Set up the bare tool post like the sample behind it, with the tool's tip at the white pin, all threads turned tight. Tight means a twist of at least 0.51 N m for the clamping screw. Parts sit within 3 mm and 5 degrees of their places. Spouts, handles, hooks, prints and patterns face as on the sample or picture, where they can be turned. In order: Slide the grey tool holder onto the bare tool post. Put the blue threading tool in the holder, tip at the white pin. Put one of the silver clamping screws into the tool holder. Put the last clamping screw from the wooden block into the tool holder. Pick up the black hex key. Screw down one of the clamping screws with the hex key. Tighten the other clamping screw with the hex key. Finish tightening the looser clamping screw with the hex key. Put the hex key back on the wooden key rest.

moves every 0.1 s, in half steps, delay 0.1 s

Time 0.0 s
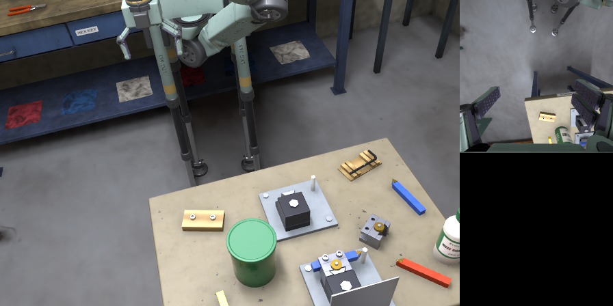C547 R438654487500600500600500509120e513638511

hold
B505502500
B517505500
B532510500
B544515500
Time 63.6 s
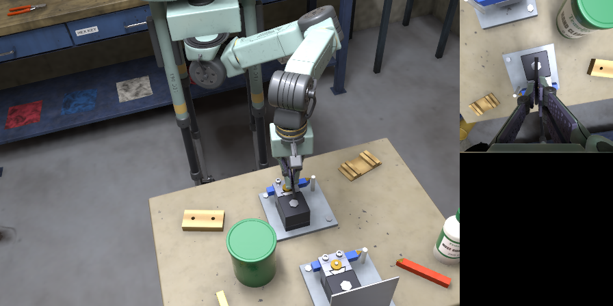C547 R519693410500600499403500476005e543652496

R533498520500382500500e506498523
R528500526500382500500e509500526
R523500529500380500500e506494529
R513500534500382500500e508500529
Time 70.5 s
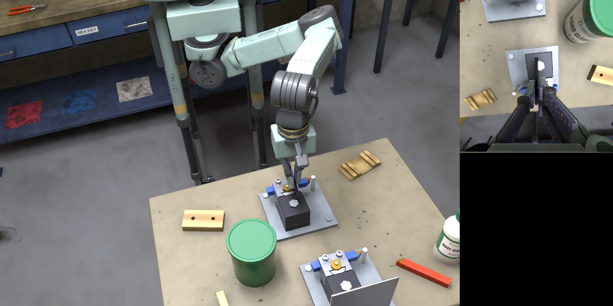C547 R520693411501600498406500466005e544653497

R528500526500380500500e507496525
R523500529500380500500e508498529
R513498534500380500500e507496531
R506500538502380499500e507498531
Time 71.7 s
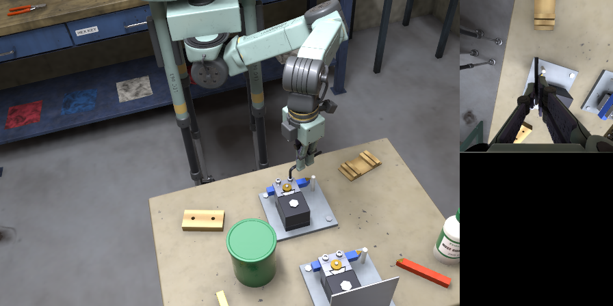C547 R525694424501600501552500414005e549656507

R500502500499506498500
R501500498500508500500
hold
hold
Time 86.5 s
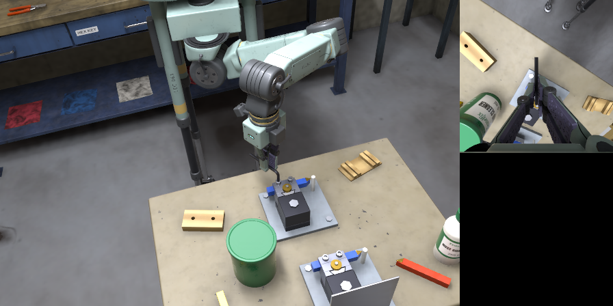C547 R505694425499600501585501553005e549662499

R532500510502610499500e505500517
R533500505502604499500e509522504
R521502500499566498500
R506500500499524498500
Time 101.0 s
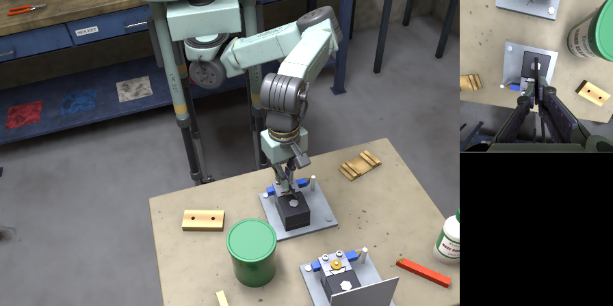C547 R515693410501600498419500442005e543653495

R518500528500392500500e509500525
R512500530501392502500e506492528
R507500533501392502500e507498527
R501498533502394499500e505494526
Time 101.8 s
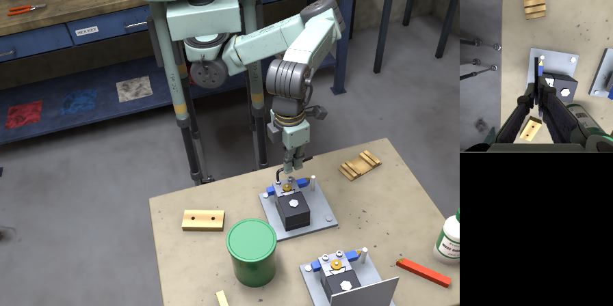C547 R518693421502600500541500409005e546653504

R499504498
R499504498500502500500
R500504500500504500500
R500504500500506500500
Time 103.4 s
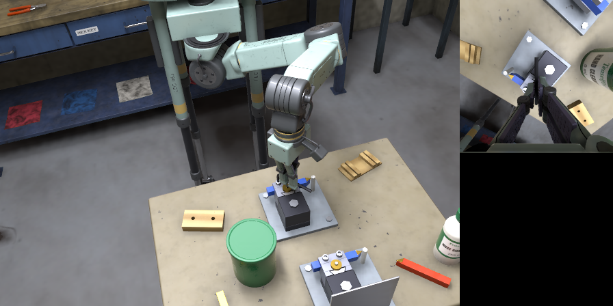C547 R515695410502600499421501439005e545662490

R466500489499618502500e494500485
R463502496499618502500e497506488
R464500506498616501500e498498499
R466502512501616502500e500500500
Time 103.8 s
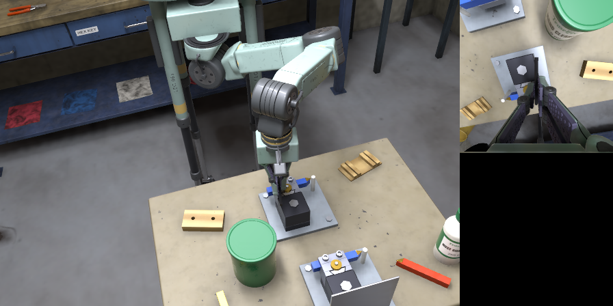C547 R508695409500600498402501521005e544662487

R470502519501616502500e504500505
R473500524501618502500e505500511
R481500530501616502500e507500519
R488500532501610502500e508498523
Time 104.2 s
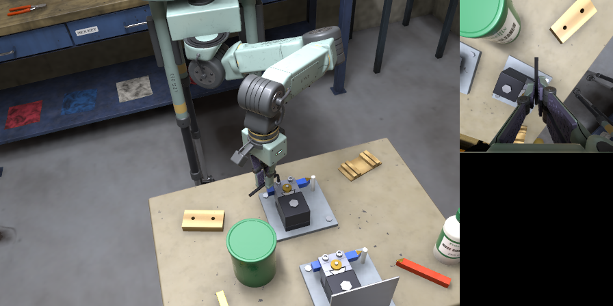C547 R502695413499600499452501588005e545662489

R494500522501568502500e506500515
R498500509500528500500e504502505
hold
hold
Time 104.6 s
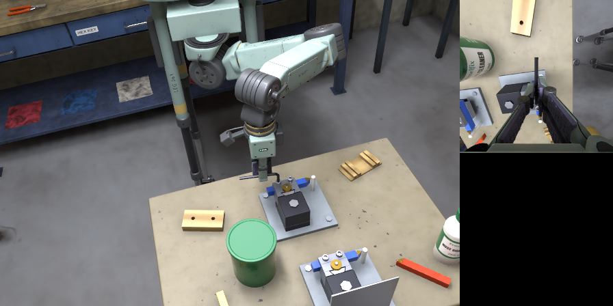C547 R501695417498600499491501600005e546662491

R500500506500520500500
R499502513500540500500
R502502514500548500500e502490516
R502500514501548502500e501484518
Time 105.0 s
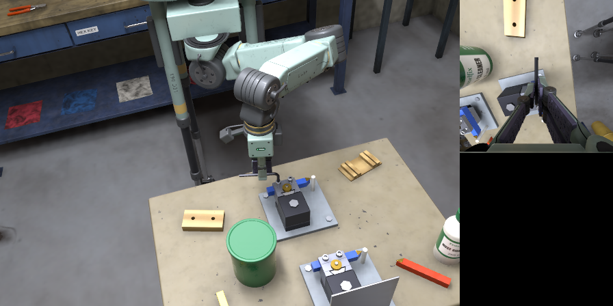C547 R501695419499600500510501600005e547662492

R504500515502550501500
R504502515501550502500
R503502512501538502500e505510505
R498500494500484500500e498494501
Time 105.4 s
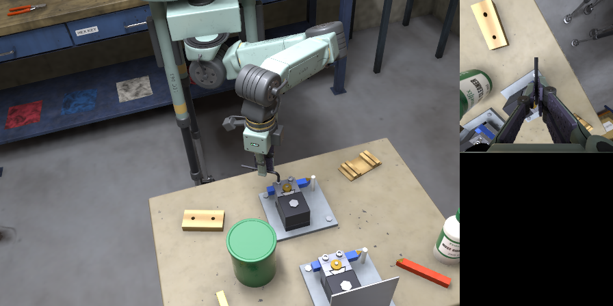C547 R502695421499600500539500592005e547663494

hold
hold
R500500500
hold
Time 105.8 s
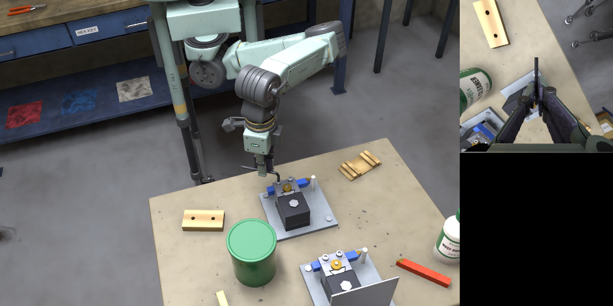C547 R501695421499600500532500595005e547662494

R501500502500506500500
R502500506501516502500
R504500507501526502500e504504505
R504502507500528500500e499488513
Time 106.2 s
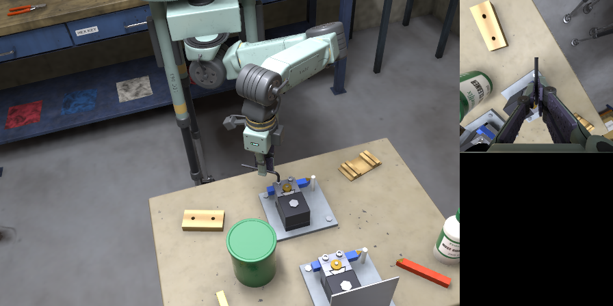C547 R502695421498600500539501592005e547663494

R504502505500522500500e497482513
R503502503500514500500
hold
hold
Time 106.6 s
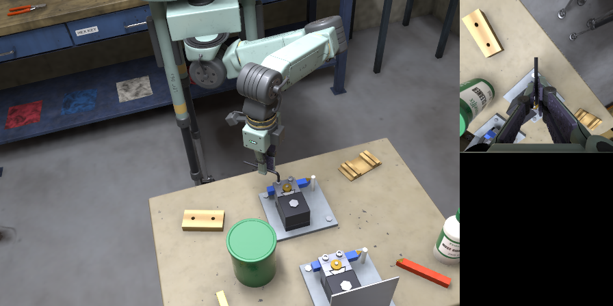C547 R502695422499600500549500587005e547660496

R499502498501492502500
R498500494501480502500
R498494494501480502500
R498486494500480500500
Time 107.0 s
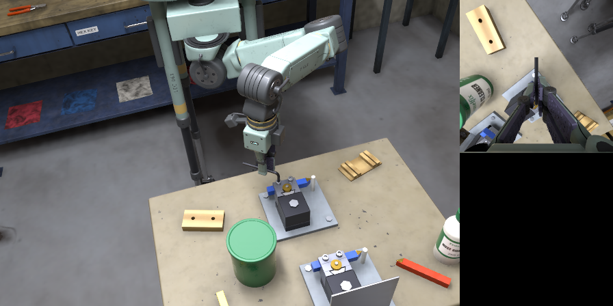C547 R502695421498600501540500592005e547659496

R498486486500450500500
R499492475500414500500
R504498468500394500500e483472490
R510498468500390500500e486482487
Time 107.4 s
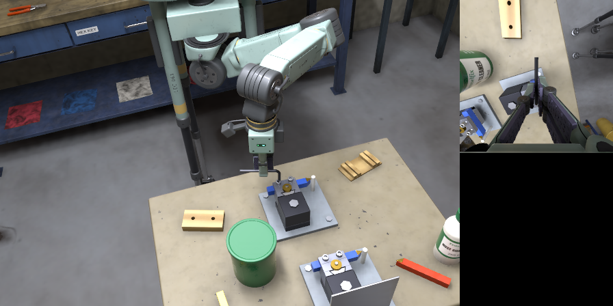C547 R502693417498600500487500599005e544653495

R519500470500390500500e492496488
R526500474499390498500e495500491
R533500478499388498500e500506492
R534500482500388500500e501504498
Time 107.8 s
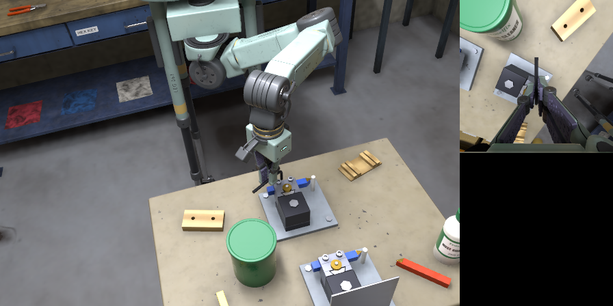C547 R506693412499600499426500567005e542653493

R539500489500390500500e502498506
R540500495500388500500e505502509
R540500503499388498500e504496515
R540500510500390500500e505496519
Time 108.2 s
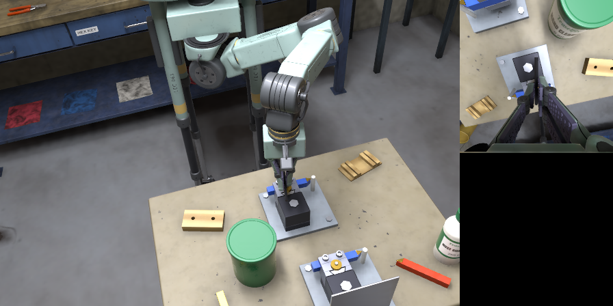C547 R514693409500600498400499492005e543653493

R538498517500390500500e507498525
R536500523500390500500e507496527
R531500529500390500500e510500528
R524500533500388500500e507492531
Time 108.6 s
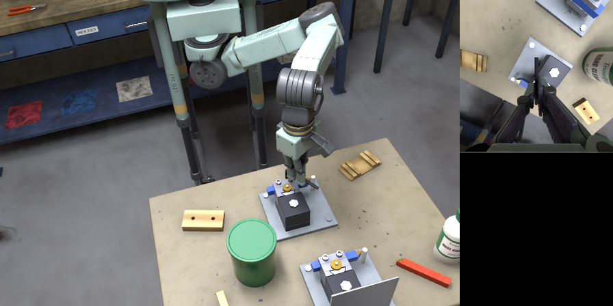C547 R523693414501600498445499416005e545652500

R516500535502388499500e508500529
R510500537502388499500e508500529
R503500534502390499500e509508526
R496500532500394500500e514518519
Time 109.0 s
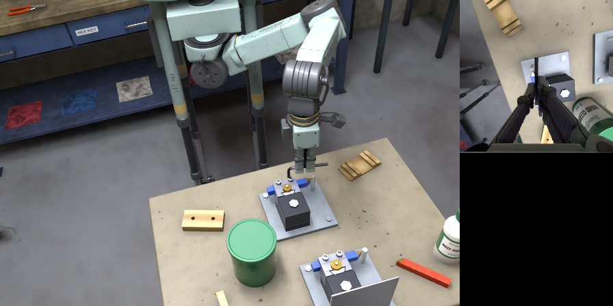C547 R525693422502600500524500403005e547652506

R495504520500432500500e513522509
R498508507501470502500
R500508500502494501500
R501504498500502500500
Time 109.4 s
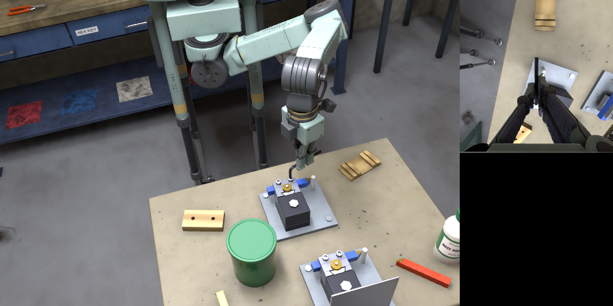C547 R525694424501600501553500415005e549656507

R500504500
R500506500500504500500
R500506500502506499500
R501506498502508499500
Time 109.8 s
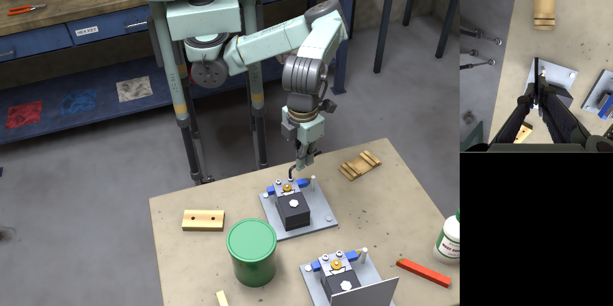C547 R525694424501600500551500414005e549656508

R501506498501506498500
hold
hold
R502506499501498498500
R502504499501494498500
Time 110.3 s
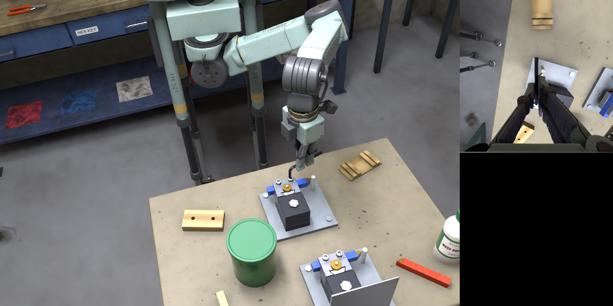C547 R525694424501600500549500413005e549656507

R502502499501492498500
R501502502501492498500
R501502502502498499500
R500502500500508500500
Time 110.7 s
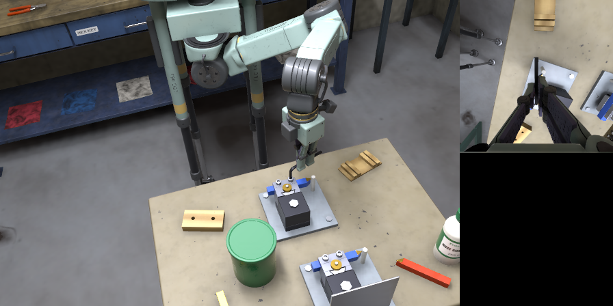C547 R525694424502600501553500415005e548655507

hold
R498502501502502499500
R498500501502500499500
R501502498500508500500
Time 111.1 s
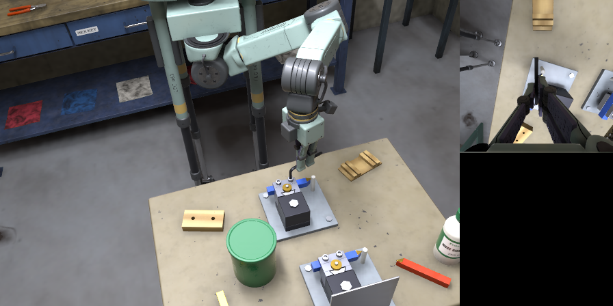C547 R525694424502600501551500414005e548655507

R501502498501512502500
R501500498501508502500
hold
hold
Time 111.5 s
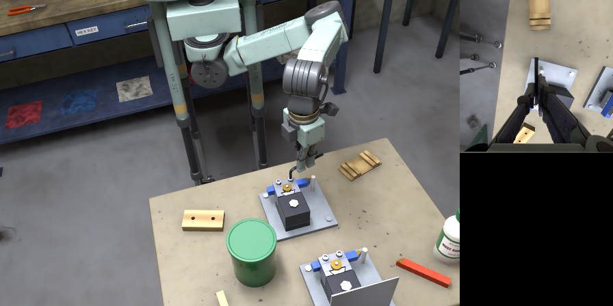C547 R525694423501600501546500411005e549656507

R504502484499548498500
R508504469499596498500
R504504462500616500500
R496502462500616500500e497518466
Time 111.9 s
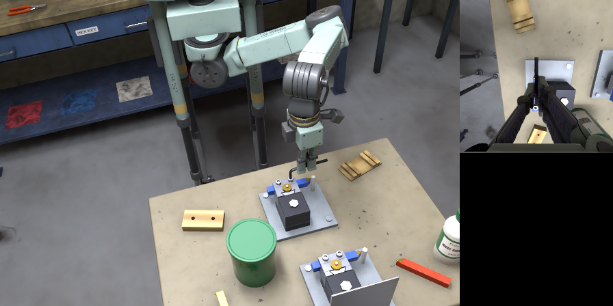C547 R526695419503600501504501400005e549661501

R488502464498618501500e494506471
R480502466498620501500
R474502472498618501500e494504479
R469502477498620501500e493500483
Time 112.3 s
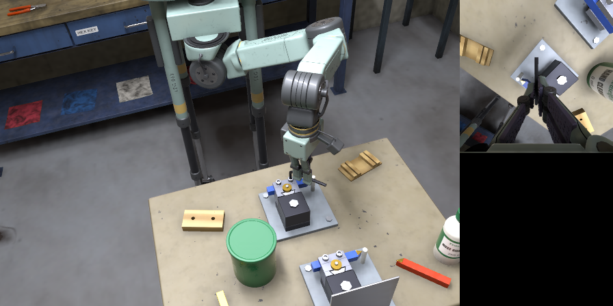C547 R523695412502600500426501432005e547662494

R465500485498618501500
R463500494499616502500e497504490
R463502502499618502500e499502498
R463500508499620502500e502504501
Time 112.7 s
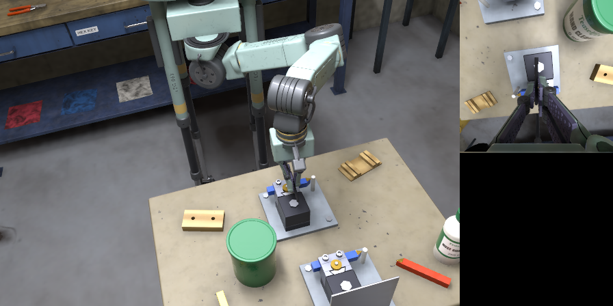C547 R516695410501600498401501511005e546662491

R467500515501620502500e502500508
R471502523501618504500e507508509
R479500529501616502500e507500519
R484500531501610502500e510504520
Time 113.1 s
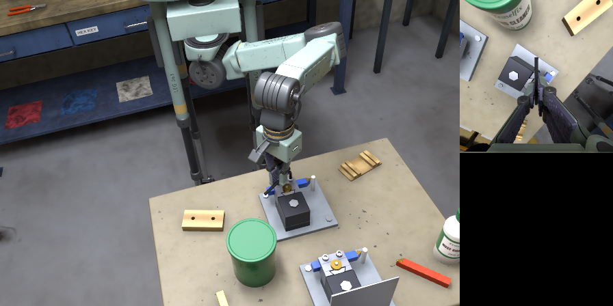C547 R510695414500600499435501576005e547662492

R492500523501570502500e508508512
R496500509502526501500
hold
R498500501501500502500
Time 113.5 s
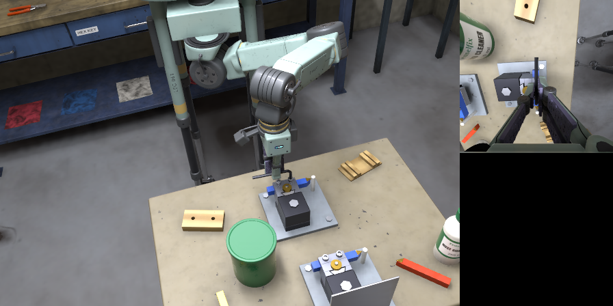C547 R508695418499600499483500599005e548663494

R499500502501502502500
R498502507501518502500e502498508
R499502513501536502500e500486516
R500502515501546502500e503492518
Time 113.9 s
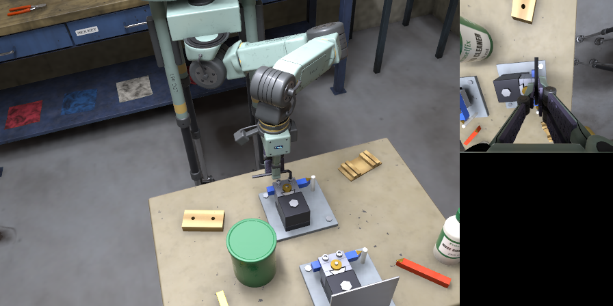C547 R508695419499600500492500600005e548662496

R500502516501548502500
R502502516502548501500e505506509
R502502516502548501500e502492516
R504502515501550502500e502494516
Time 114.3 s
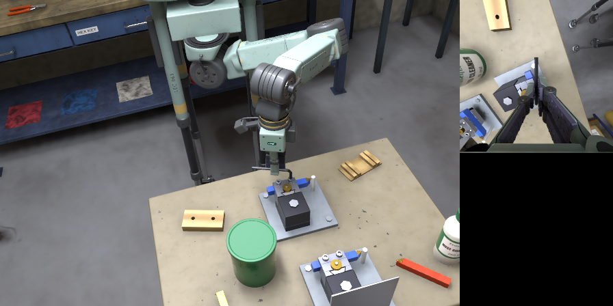C547 R509695422498600501527500596005e549661499

R499500498500494500500e501506496
Re499506488
hold
hold
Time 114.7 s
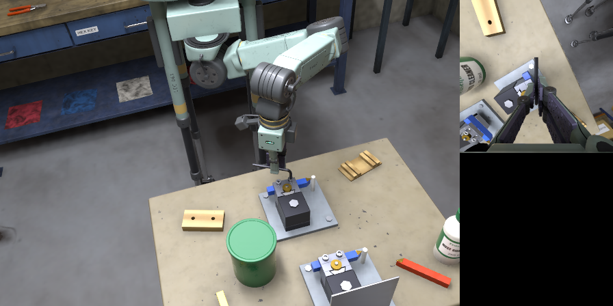C547 R509695422499600501528499596005e548661498

hold
R501500504501510502500
R504500507499522502500
R505502509499528502500e503500512
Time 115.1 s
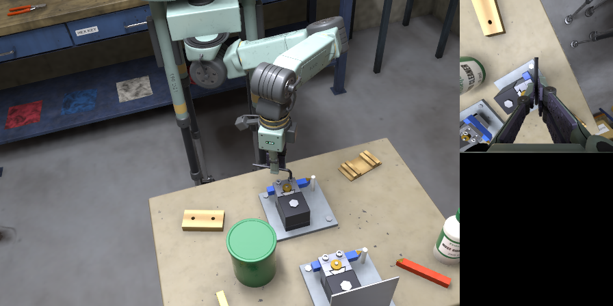C547 R509695422498600501533500594005e549663499

R504502507500528500500e498484515
R504502505502520499500e496484509
hold
hold
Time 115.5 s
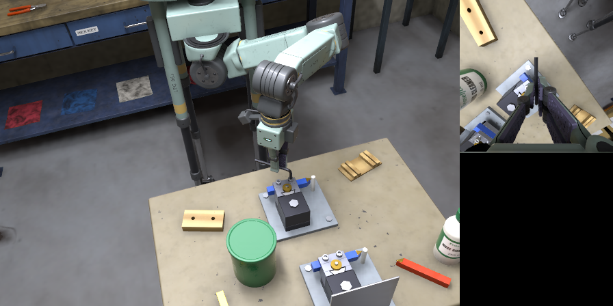C547 R509695423498600501546500589005e549660501

R499502498501490502500
R498500494501480502500
R499496496501482502500
R499490498500490500500
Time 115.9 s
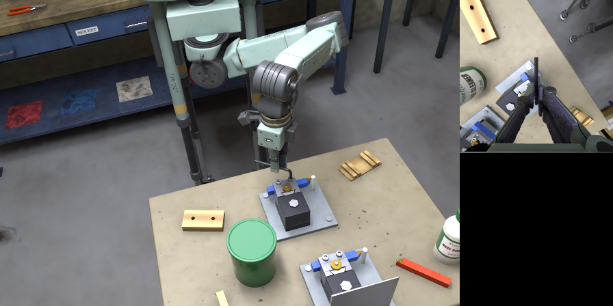C547 R509695423497600501540500592005e548659501

R507476502502492501500
R519466507507488502500
R553466519514474505500
R585474530519462509500
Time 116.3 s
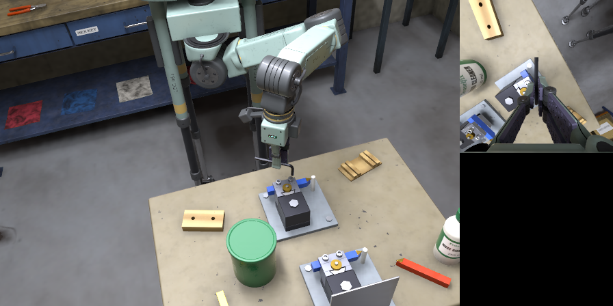C547 R512690424496600504531498595005e547656501

R606488539524456510500
R609506540527456507500
R606526539530454504500e500494516
R604544538530454502500e495484512
